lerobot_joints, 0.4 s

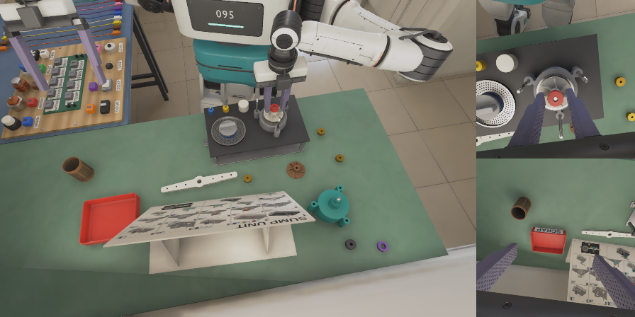R joints 151 75 -112 117 -72 90 -154, 418 -320 1124, 46 14 -88, -30 95 0, 128. L joints 99 49 -79 138 -73 97 -70, 277 167 950, -1 0 -100, -33 95 0, 36. Torso joints 304. Base. Camera 769 166 1572, -43 -11 -90, -18 98 -3
{"right_j1.pos": 150.9, "right_j2.pos": 75.1, "right_j3.pos": -111.7, "right_j4.pos": 116.7, "right_j5.pos": -71.8, "right_j6.pos": 90.5, "right_j7.pos": -154.4, "right_grip.pos": 100, "left_j1.pos": 98.8, "left_j2.pos": 49.3, "left_j3.pos": -79.0, "left_j4.pos": 138.4, "left_j5.pos": -72.5, "left_j6.pos": 97.3, "left_j7.pos": -70.1, "left_grip.pos": 28, "t1.pos": 304.3, "forward.pos": 0.0, "left.pos": 0.0, "turn_left.pos": 0.0}

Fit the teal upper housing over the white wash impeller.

{"right_j1.pos": 150.9, "right_j2.pos": 75.0, "right_j3.pos": -111.7, "right_j4.pos": 116.7, "right_j5.pos": -71.7, "right_j6.pos": 90.4, "right_j7.pos": -154.4, "right_grip.pos": 100, "left_j1.pos": 103.1, "left_j2.pos": 51.5, "left_j3.pos": -74.0, "left_j4.pos": 131.0, "left_j5.pos": -65.8, "left_j6.pos": 103.8, "left_j7.pos": -75.6, "left_grip.pos": 38, "t1.pos": 304.2, "forward.pos": 0.2, "left.pos": 0.1, "turn_left.pos": 0.0}
